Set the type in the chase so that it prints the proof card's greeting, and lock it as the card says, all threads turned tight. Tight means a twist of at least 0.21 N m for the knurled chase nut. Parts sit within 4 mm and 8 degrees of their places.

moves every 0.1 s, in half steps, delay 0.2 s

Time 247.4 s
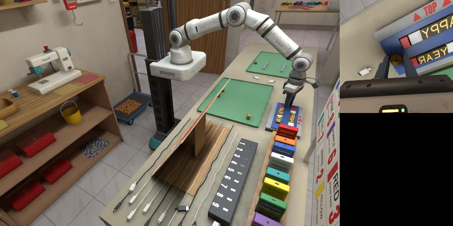C536 R642656458500600500428500431031e580551509

R500500500498382501500
R500498500499380503500
R500498500501380502500
R498500501500380500500
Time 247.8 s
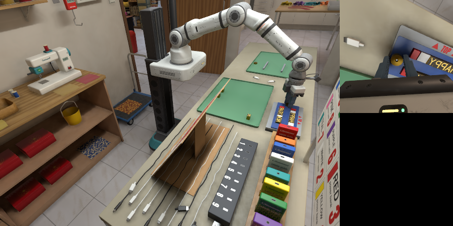C536 R642657458500600500503500400031e580551509

R498500501500382500500
R500498500500382500500
R500498500500380500500
R500500500500380500500
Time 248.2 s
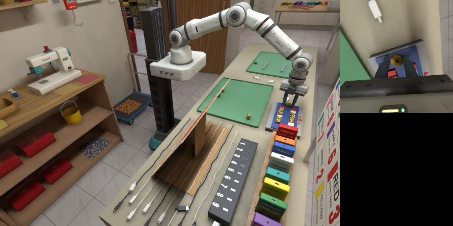C536 R642656458500600500577500436032e580551509

R498500501498380501500
R500500500498406501486
R500500500500452500500
hold
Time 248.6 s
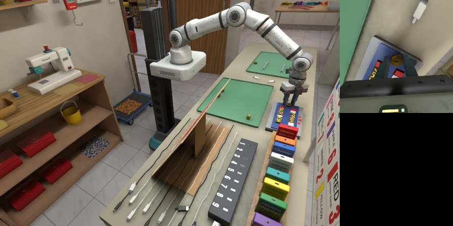C536 R642656458500600500599500516031e580551509

hold
R500500500500500500500
hold
R500500500500526500500
R500500500500570500500
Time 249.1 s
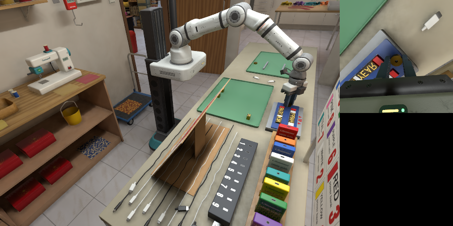C536 R642656458500600500593500537026e580551509

R500500500499604498500
R500500500499618498500
R498500501500620500500
R498500501502620499500
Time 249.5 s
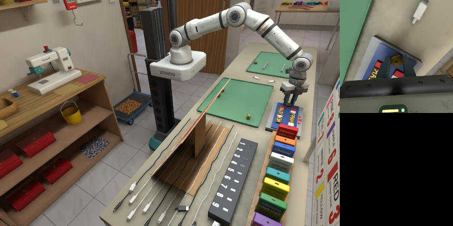C536 R642656458500600500600500496026e581551509

R497500499502618499500
R496500500500618500500
R497500502500620500500
R499500503500620500500
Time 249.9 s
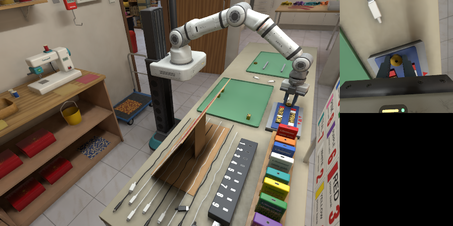C536 R642656458501600500563500422026e580551509

R499500503502620499500
R499498503502620499500
R499498503502620499500
R499500503502618499500
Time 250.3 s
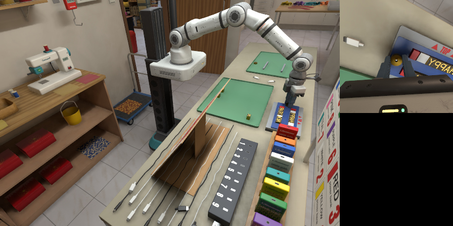C536 R642656457500600499484499401025e581551509

R499500503502618499500
R499500503502620499500
R499500503502620499500
R499500503501620497500
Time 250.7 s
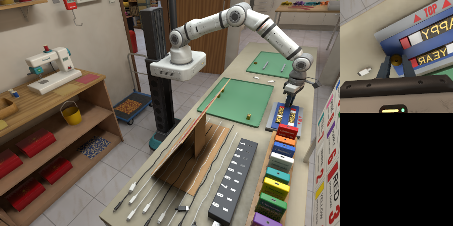C536 R642656457500600499415499447025e581551509

R499500503501618497500
R499500503501618497500
R499498503502620499500
R499500503500620500500
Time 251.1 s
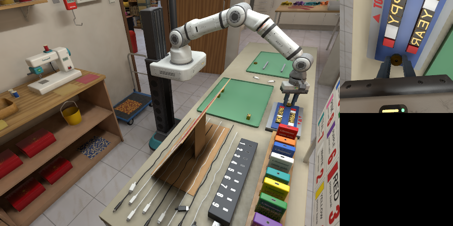C536 R642657457500600500404500528025e581551509

R499498503500620500500
R499498503499620498500
R499498503499618498500
R499498503501618497500
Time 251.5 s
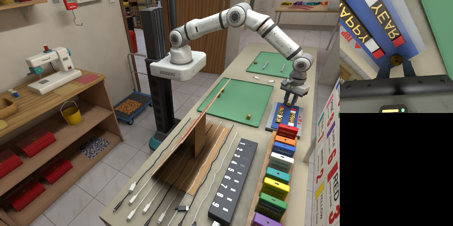C536 R642657457499600500457500591025e581551509

R499498503502594499500
R499498503500550500500
hold
hold
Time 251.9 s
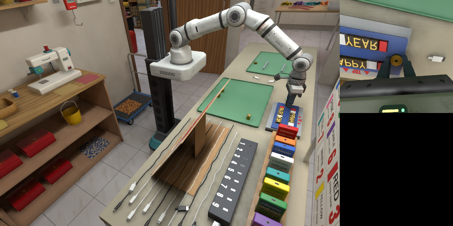C536 R642657457500600500534500594025e580551509

hold
R499498503500500500510
R499498503500500500506
hold
hold
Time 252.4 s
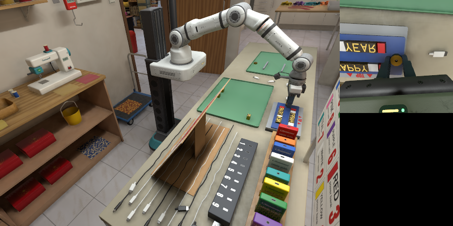C536 R642657457500600500540500591025e580551509

R500500500500474500500
R500500500500428500500
R498500501500394500500
R499500498501382502500
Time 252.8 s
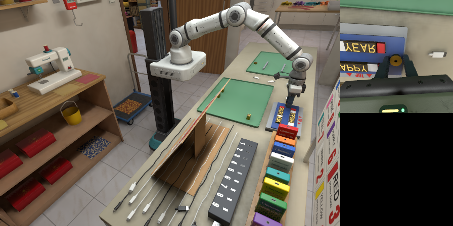C536 R642657458500600500535500594031e580551509

R499498498501382502500
R500498500500382500500
R498500501500380500500
R498500501500380500500
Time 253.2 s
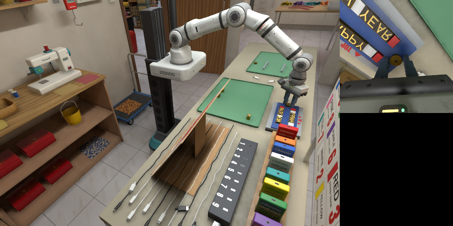C536 R642657458500600500458500591031e581551509

R500500500500380500500
R500498500500382500500
R500498500498382501500
R500498500498382501500
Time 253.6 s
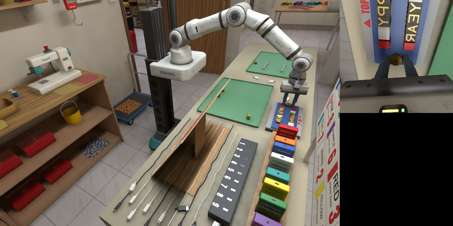C536 R642657458500600500404500529031e580551509

R500500500500380500500
R500500500500380500500
R500500500500380500500
R501498502498380501500
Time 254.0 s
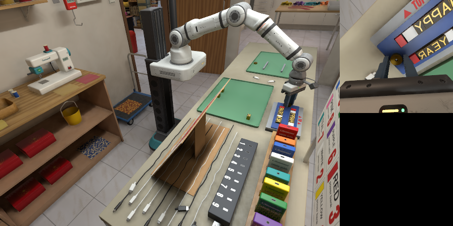C536 R642656458500600500415500448031e580551509

R498498501498382501500
R498498501499382503500
R500500500501382502500
R500500500500380500500
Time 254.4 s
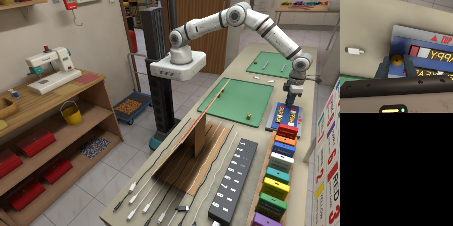C536 R642656458500600500483500402031e580550510

R500500500500380500500
R500498500500380500500
R500500500500382500500
R500500500498382501500
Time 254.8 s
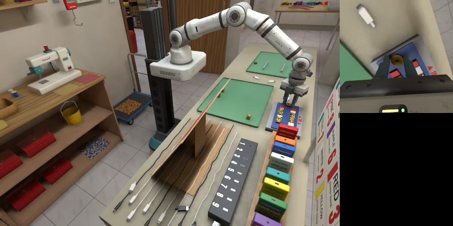C536 R642656458500600500562500422031e580551509

R498498501498380501500
R500498500500380500500
R499500498500406500486
R499500498500452500500
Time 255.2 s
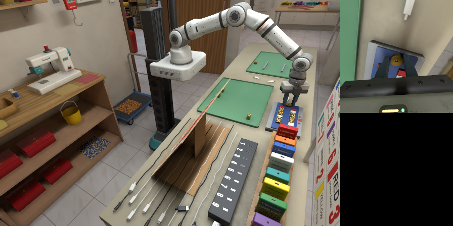C536 R642656458500600500600500495031e581551510

R498500501500486500500
hold
hold
hold
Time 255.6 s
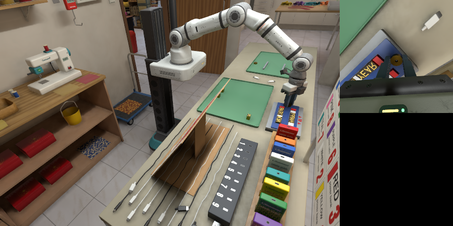C536 R642656458500600500593500537026e580551509

R498498501500526500500
R498498501500570500500
R498500501500606500490
R498500501500618500500
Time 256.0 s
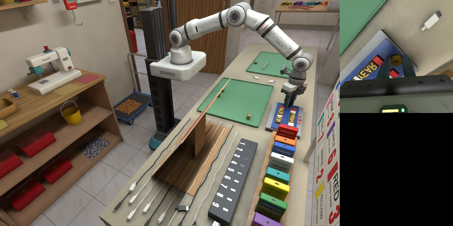C536 R642656458500600500595500531025e580551509

R498500501500620500500
R498500501500620500500
R498500501499622498500
R498500501499622498500
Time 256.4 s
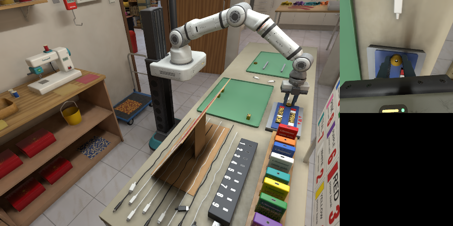C536 R642656458500600500590500456025e581551509

R497498502502620499500
R497498502502620499500
R497498502502622499500
R497498502500622500500
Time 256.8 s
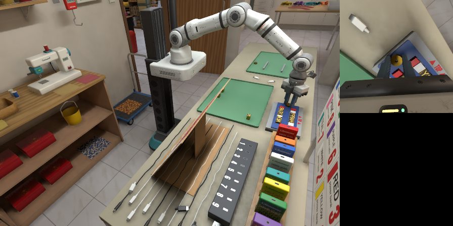C536 R643656457500600500526500404025e581551509

R497498502500620500500
R497498502502620499500
R498498504502620499500
R498500504502622499500
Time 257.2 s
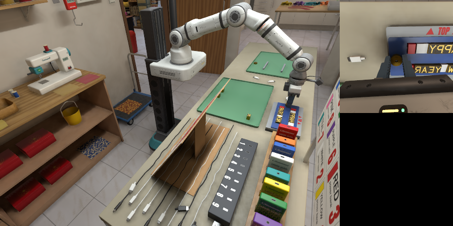C536 R643656457500600500445500416025e581551509

R498500504502622499500
R498498504502620499500
R498498504502620499500
R499498505502620499500
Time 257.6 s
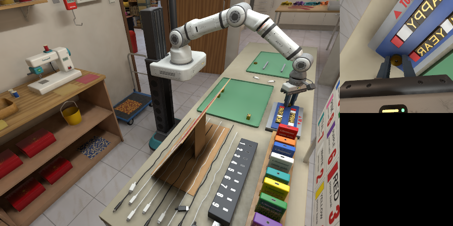C536 R642657457500600499401500486025e581551509

R499498505501620497500
R500498504501620497500
R500498504501622497500
R500498504502622499500
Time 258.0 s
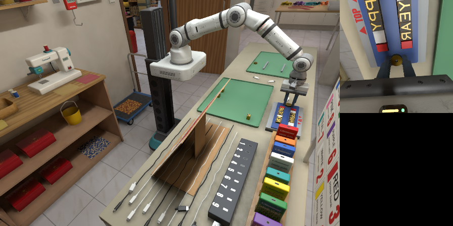C536 R642657457500600500423500564025e581551509

R499498503502620499500
R499498503502620499500
R499498503500596500500
R501498502500550500500
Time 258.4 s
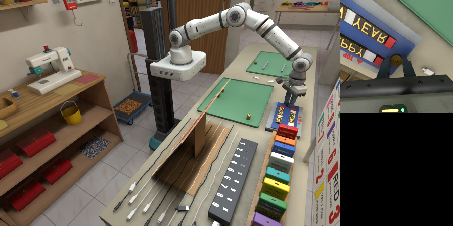C536 R642657457500600500497500600025e580551509

hold
hold
R501498502500500500510
R501498502500500500506
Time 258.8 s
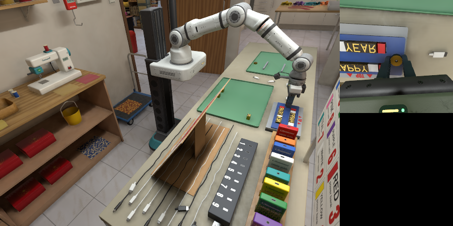C536 R642657457500600500540500592025e581551509

hold
hold
R497500499500492500500
R498500501500454500500
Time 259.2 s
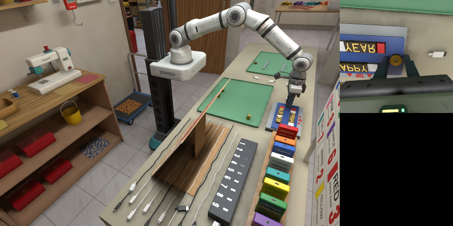C536 R642656458500600500540500592032e581551509

R500500500500410500500
R500500500500386500500
R500500500500382500500
R500498500500380500500
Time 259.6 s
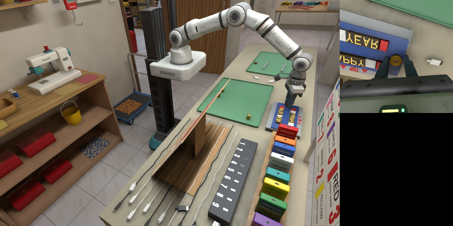C536 R642657458500600500510500600031e581551509

R500498500500380500500
R500498500500380500500
R498500501498382501500
R498500501498382501500
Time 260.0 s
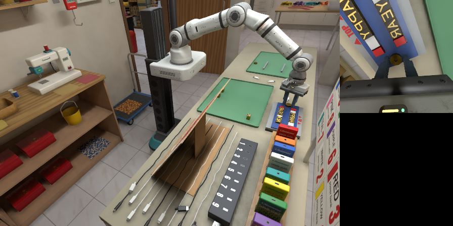C536 R642656458500600500432500573031e580551509

R500500500501380502500
R500498500501380502500
R500498500500382500500
R498498501500382500500
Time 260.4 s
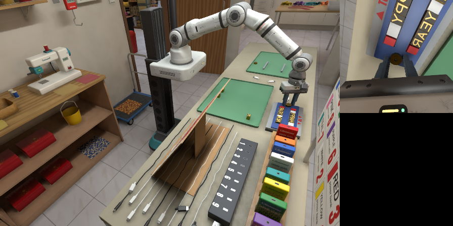C536 R642656458500600500400500498031e580551509

R500500500498380501500
R499500498498380501500
R500500500500380500500
R500498500500382500500
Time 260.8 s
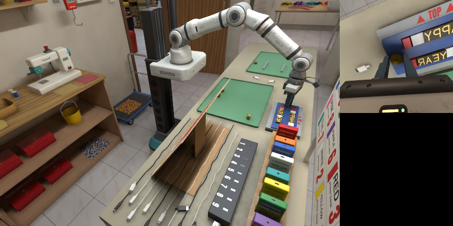C536 R642656458500600500435500424031e580551509

R500500500500382500500
R500500500498380501500
R498498501498380501500
R498498501498380501500
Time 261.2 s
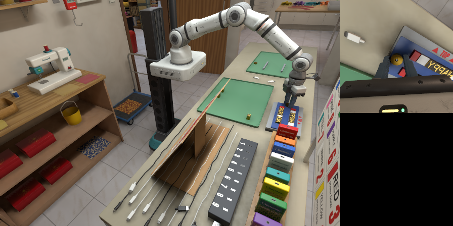C536 R642656458500600500514500401031e580551509

R500498500501382502500
R500500500501382502500
R500500500500380500500
R498500501500380500500
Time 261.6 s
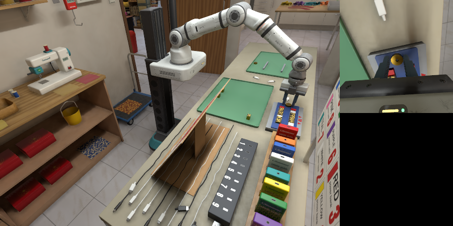C536 R642656458500600500583500445031e580551509

R500498500500388500486
R500500500500428500500
hold
R498500501500496500500
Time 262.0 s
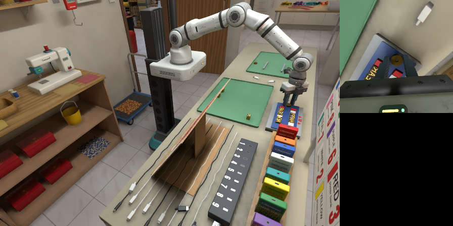C536 R642656458500600500597500525031e580551509

R500500500500508500500
R500500500500544500500
R500500500499584498500
R498500501499608498500
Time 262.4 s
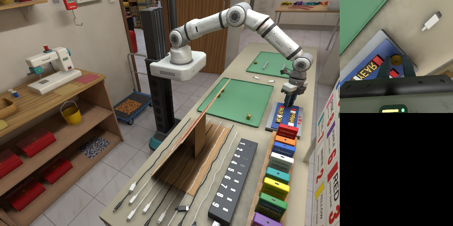C536 R642656458500600500594500535025e580551509

R498500501500612500500
R498500501502612499500
R498500501502612499500
R498500501500612500500
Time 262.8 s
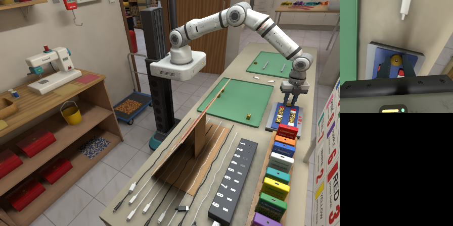C536 R642656458500600500595500469025e580551510

R497500502500612500500
R497500502502612499500
R497500502502614499500
R497500502503614501500
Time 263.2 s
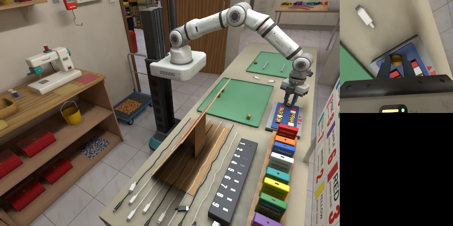C536 R643656458500600499544499410025e581551510

R497500502503612501500
R497500502503612501500
R497500502502612499500
R498500504502612499500
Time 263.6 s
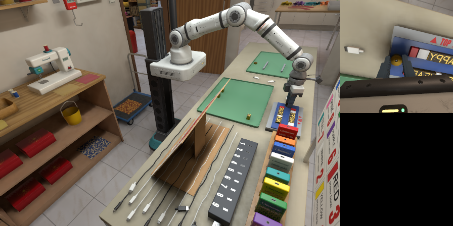C536 R643656457500600499467500406025e580551509

R498500504502612499500
R498500504502612499500
R498500504502612499500
R498500504502612499500
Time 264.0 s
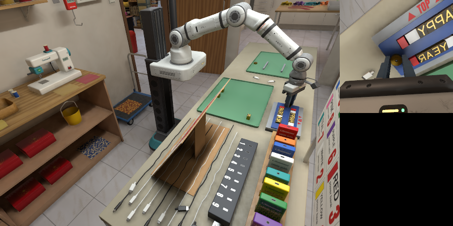C536 R642656457500600499409500458025e581551509

R498500504502606499500
R498500501502570499500
R498500501500530500500
hold
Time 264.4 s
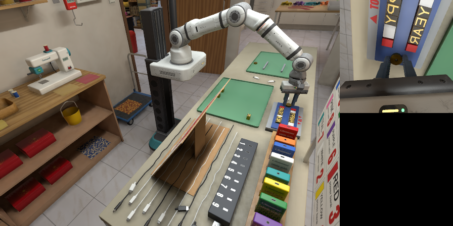C536 R642656458500600500405500533028e581551509

hold
R498500501502544499500
R498500501502588499500
R497500499500610500500
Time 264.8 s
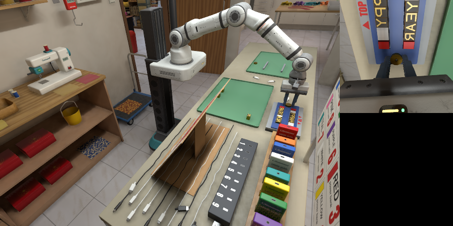C536 R642657458500600499411500545027e581551510

R497500502500602500500
R497498502500566500500
R497498502500528500500
hold
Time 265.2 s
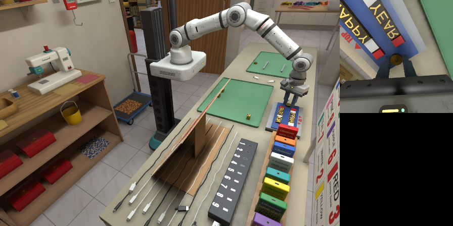C536 R642657457500600499457501590028e581551509

hold
R499498503503500501510
R499498503503500501505
hold
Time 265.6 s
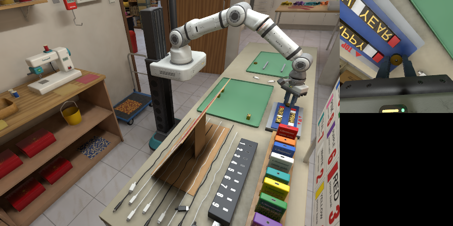C536 R642657457500600499469501595027e580550509

hold
R500500500
hold
R498498501
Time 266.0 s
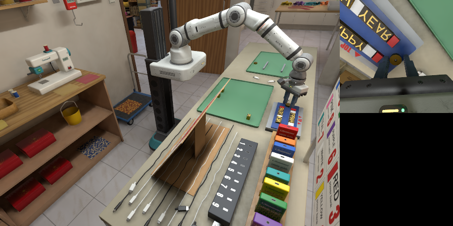C536 R642656458500600500469500595032e580551509

R500488504
R501476513500498500507
R505466544500488500500
R507464578500474500500
R511476605498462501500
